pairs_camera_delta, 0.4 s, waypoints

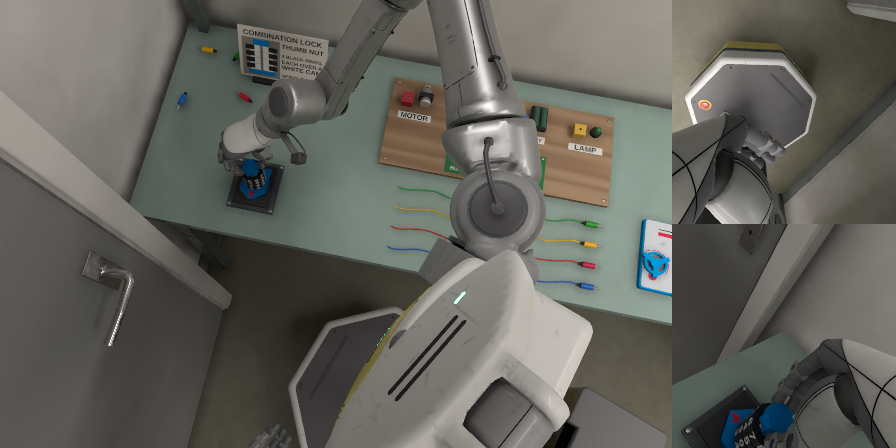R -176 -119 1099, -1 29 96, -99 12 -4, 26, tips 15 28 134, 25 70 135, 7 70 135, -11 46 60. L -134 428 1115, 63 -75 21, -12 -36 -92, 104, tips 9 10 133, 25 -112 135, 6 -113 135, -11 -113 131. Base. Camera 1920, 1 -28 -96

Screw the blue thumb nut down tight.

R: position x=+1 y=+0 z=+2 rotation rx=+0.0 ry=+13.4 rz=+45.1 grip=-15 thumb thumb_x=+1 thumb_y=+23 thumb_z=-7 index index_x=-1 index_y=-10 index_z=-3 middle middle_x=+0 middle_y=-10 middle_z=-3 ring ring_x=+0 ring_y=+0 ring_z=+0 | L: position x=+0 y=+0 z=+0 middle middle_x=+0 middle_y=+0 middle_z=+0 | base forward=+0 left=+0 turn_left=+0.0
